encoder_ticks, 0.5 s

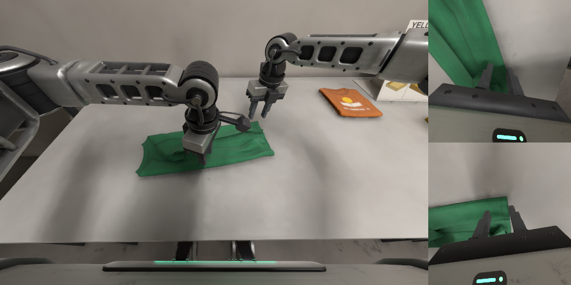R joints 97 31 -106 79 -78 78 33, 517 -157 60, -3 5 -100, 22 -97 -6, 40. L joints 87 22 -90 115 -93 90 -18, 337 24 66, 0 0 -100, -93 36 0, 30. Torso joints 336. Base. Head 0 52. Camera 116 0 402, 62 0 -78, 0 -100 0
3157,2403,844,2951,1159,2941,2424,40,3043,2293,1020,3355,993,3070,1843,30,336,0,0,2048,2049,2634

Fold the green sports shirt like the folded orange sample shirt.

3153,2398,825,2941,1169,2919,2413,40,3053,2157,1025,3221,1004,3076,1620,40,335,0,0,2048,2050,2634
